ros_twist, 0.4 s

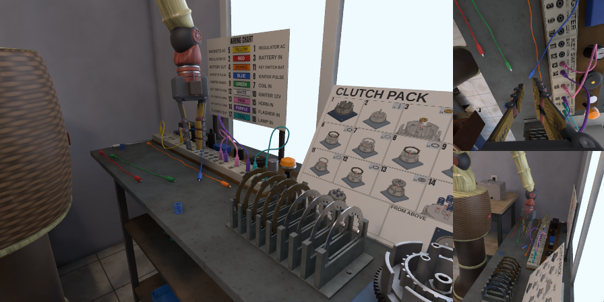R 500 -68 113, -8 -16 -98, 98 -20 -4, 20. Camera 104 -704 330, 59 74 -31, 77 -63 -3

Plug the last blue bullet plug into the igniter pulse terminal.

twist: {linear: {x: 0.009, y: -0.068, z: -0.082}, angular: {x: 0.10, y: -0.13, z: -0.61}}
gripper: {position: 0.020}
